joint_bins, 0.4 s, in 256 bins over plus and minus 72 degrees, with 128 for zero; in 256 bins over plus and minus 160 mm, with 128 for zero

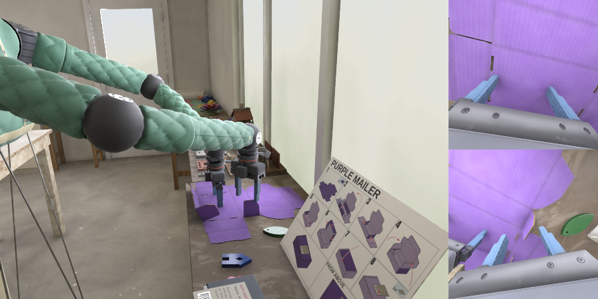R joints 70 16 -93 68 76 -75 5, 882 19 83, -2 1 -100, 75 -66 -2, 65. L joints 65 35 -97 87 69 -69 66, 779 151 15, 0 0 -100, 14 -99 0, 100. Torso joints 866. Base. Camera 779 -999 560, 3 96 -29, 100 -4 -4

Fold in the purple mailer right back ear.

128 125 127 120 137 123 57 244 128 128 128 128 128 128 128 234 129 128 128 128
